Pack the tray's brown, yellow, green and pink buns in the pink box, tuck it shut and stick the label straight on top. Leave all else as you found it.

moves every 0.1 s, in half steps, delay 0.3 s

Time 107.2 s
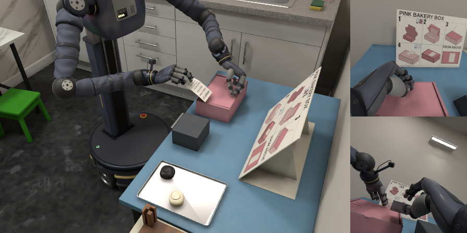C540 R511684527590541485534412468014t515528624i523557625m507557626r490540566l479539560e391672501 L558698525483574435403500525000t516459624i523450625m506451625r490459560l478460555e536667643

R556494518499500502500t501506499i500499499m499499498r500500499l500500499e554508511 L520474559500498500500
R561500520499498502500t501510498i499498498m499498498r500500497l501500497e560508513 L517480551500498500500
R561500520t501510498e560508517 L511486535
R556502518i499497499m500497499r500500497l501501497e555508520 L505490519
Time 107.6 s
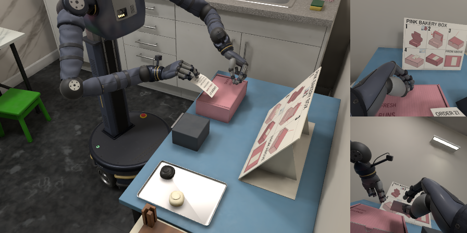C540 R519680530590541485534412468009t515528624i523553625m507552625r490540566l479539560e397674503 L561690534484574435403500524000t516459624i523450625m506451624r490459560l478460555e539663651

R547500516t500504499i500498500m500497499r500500497l501501497 L501496507
R534502513i500497500r500500497
R521500507t500504499r500500497l500500498
R512500503i500497499r500500497l500500498
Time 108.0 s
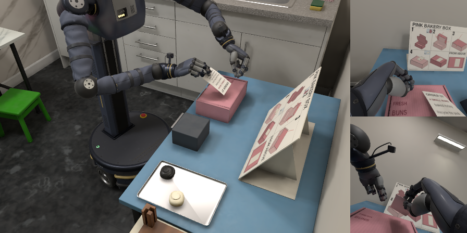C540 R532681534590541486535412468000t516537623i523551624m506550624r490540563l479539556e410676506 L563688541485574435403500523000t516459624i523450625m506451625r490459560l478460555e540660659

R505498502500498500500t500505499m500497500l500500498
R500500500r500501498l500501498
Ri499497499
Rt500506498m500496498r499501498l500501499
